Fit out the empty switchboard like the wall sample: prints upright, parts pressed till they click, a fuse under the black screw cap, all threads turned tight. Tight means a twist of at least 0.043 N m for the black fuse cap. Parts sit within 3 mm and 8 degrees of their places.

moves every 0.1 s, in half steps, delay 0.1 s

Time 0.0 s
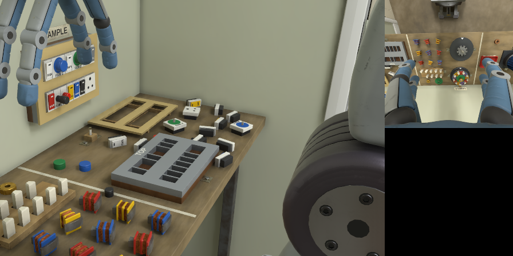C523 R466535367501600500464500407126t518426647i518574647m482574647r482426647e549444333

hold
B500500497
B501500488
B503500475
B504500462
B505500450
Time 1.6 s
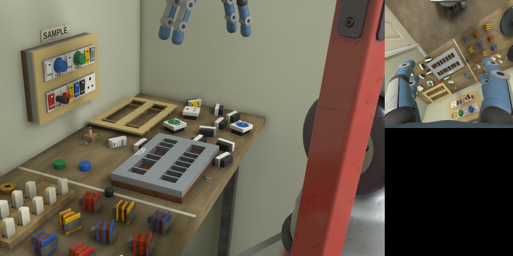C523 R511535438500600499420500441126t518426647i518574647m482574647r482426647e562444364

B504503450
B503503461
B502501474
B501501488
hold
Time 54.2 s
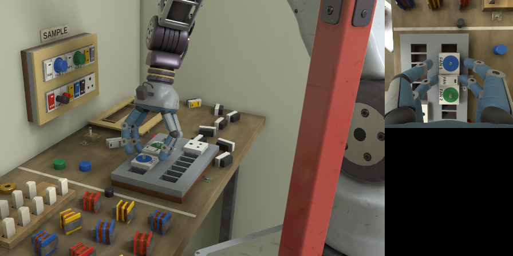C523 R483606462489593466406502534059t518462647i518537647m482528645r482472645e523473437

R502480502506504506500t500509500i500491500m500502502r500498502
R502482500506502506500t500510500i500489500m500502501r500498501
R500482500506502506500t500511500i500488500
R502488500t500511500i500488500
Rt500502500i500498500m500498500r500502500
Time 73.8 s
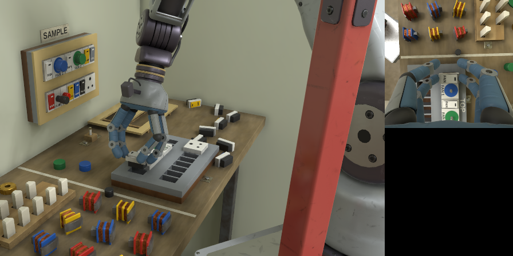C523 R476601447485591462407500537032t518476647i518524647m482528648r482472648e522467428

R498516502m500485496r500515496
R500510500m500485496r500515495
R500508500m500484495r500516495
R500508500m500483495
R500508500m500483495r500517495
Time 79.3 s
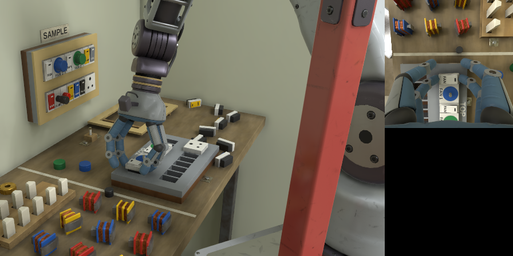C523 R476606446488594468406500535050t518467647i518533647m482527646r482473646e519468428

Rm500483493r500518493
Rm500484495r500516494
Rm500486496r500515495
Rm500488497r500513496
R500496500m500489497r500511497
R500490500502502502500m500491498r500509498
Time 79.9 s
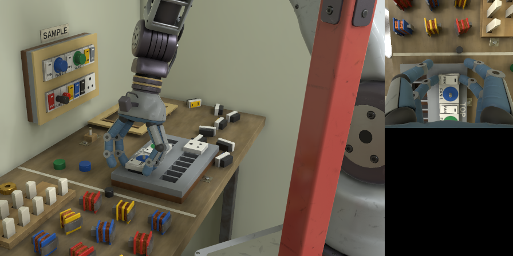C523 R476606446488594468406500535059t518462647i518537647m482528645r482472645e519469428

R500482500504502504500m500493498r500508498
R502476502504502506500m500495499r500506499
R502476500504502506500m500496499r500504499
R502480500504502506500m500498500r500503500
R500482498m500499500r500501500
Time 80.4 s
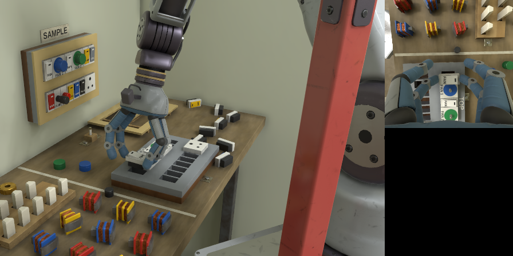C523 R476601446483594471407495537059t518462647i518537647m482529645r482471645e522465425

R500490500m500501501r500499501
Rm500502501r500498501
Rm500503501r500497501
Rm500505501r500494501
Rm500506500r500494500
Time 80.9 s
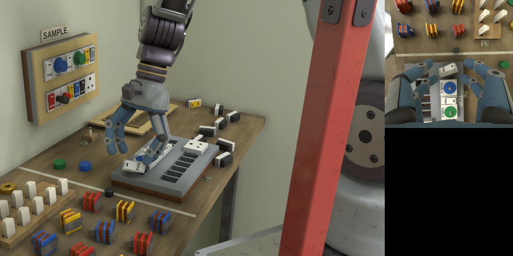C523 R476600446482594472407494537059t518462647i518537647m482532646r482469646e524463423

Rm500505500r500495500
Rr500497500
hold
hold
hold
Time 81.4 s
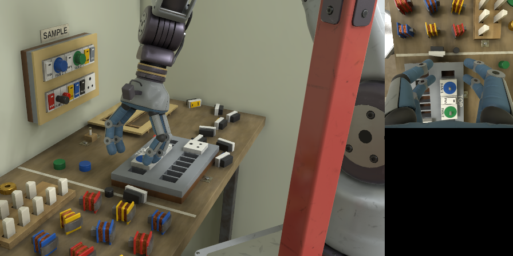C523 R476600446482594472407494537059t518462647i518537647m482537646r482463647e524463424

hold
R503502484494500502500t500501500i500499500m500499500r500501500
R504504466488502503500
R508510443482504503500t500511498i500484497m500485497r500515497
R509514433478504506500t500501500i500498500m500499500r500501500
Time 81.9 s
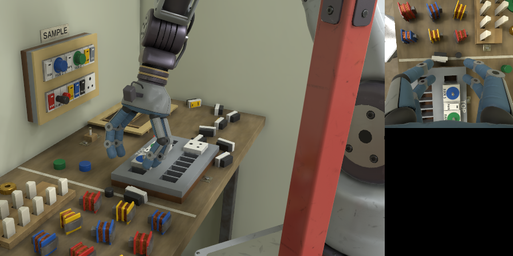C523 R477600442481593467408494538057t518463647i518536647m482536646r482464647e524463424

R508514443482504505500t500505499i500493499m500493499r500507499
R504510466488502503500t500497501i500505501m500505501r500495501
R501506484m500503501
Rr500496501
hold
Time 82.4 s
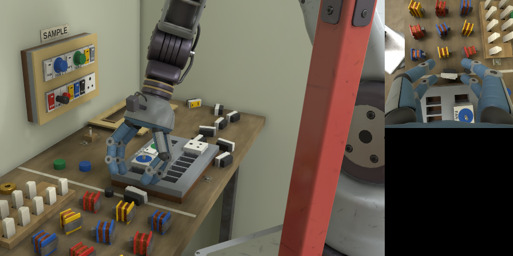C523 R478603431478588458409497540050t518466647i518532647m482533646r482467646e522465424

hold
R502500500500482500500
R502500498502462498500
R502500498504440496500
R502500498506422494500
R502500498505412492500
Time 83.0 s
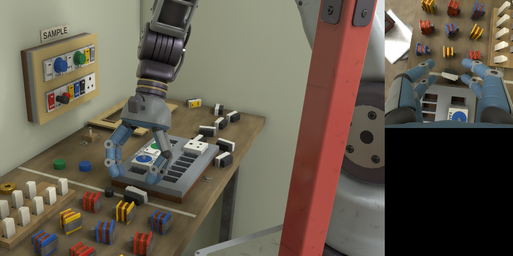C523 R479603431490589455402497517051t518466647i518533647m482534647r482466647e519466424

R504500498503410492500
R504498500501410490500
R502500502501412490500
R500500502501412488500
R502498502501412488500
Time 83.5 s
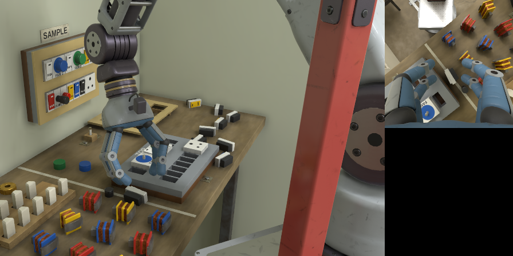C523 R481603431530589465419505441051t518466647i518533647m482534647r482466647e508471420

R502498502501412486500
R500498502499414486500
R498500502499414484500
R498498502501414482500
R496498500503416480500
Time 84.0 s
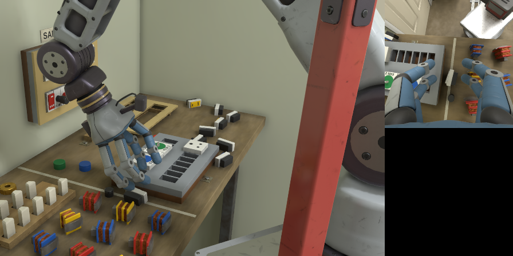C523 R482602433555583500485510402051t518466647i518533647m482534647r482466647e498474409

R496498500503416480500
R496500500502416478500
R496498500504418478500
R496500498506420477500
R498500496506424477500
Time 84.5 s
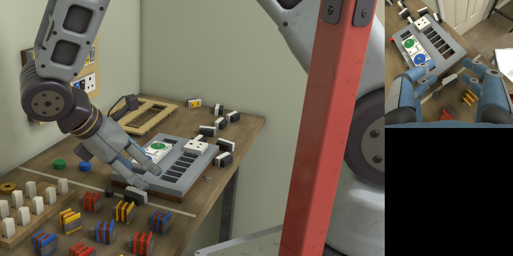C523 R481601435553572545559507419051t518466647i518533647m482534647r482466647e493474395

R498504496505442482500
R498506498503464490500
R498504500502484496500
R500502500
hold
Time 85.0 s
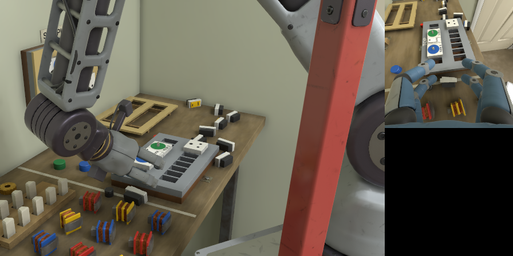C523 R480602435536564568588500453051t518466647i518533647m482534647r482466647e492474388

hold
R502516506500500500500t500501500r500501500
R503532510
R501540508
R500536502t500502500i500498500m500498500r500502500
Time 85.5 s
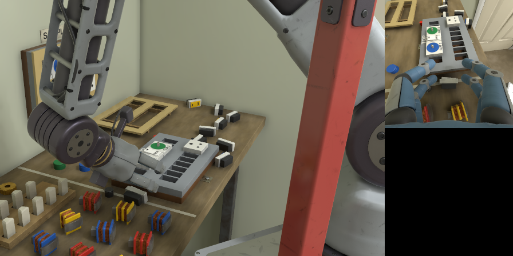C523 R480606436536564568588500453051t518467647i518533647m482534647r482466647e489476389

R500526500t500505500i500495500m500495500r500505500
R500518500t500505500m500495500r500505500
Rt500501500i500499500m500498500r500501500
Rt500510497i500486496m500486496r500515496
Rt500520493i500472490m500472490r500528490
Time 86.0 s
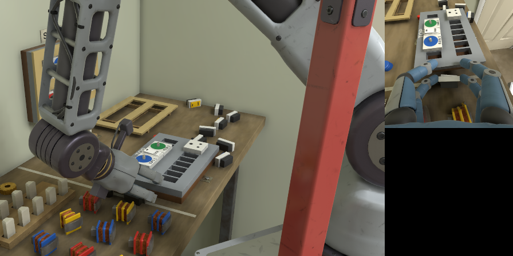C523 R480611436536564568588500453042t518471647i518530647m482530647r482470647e485481390

R500498500t500524491i500466486m500465485r500536485
R500482498t500492503i500510504m500499501r500501501
R500464498i500522508r500500501
R500452498
R500454500r500502500
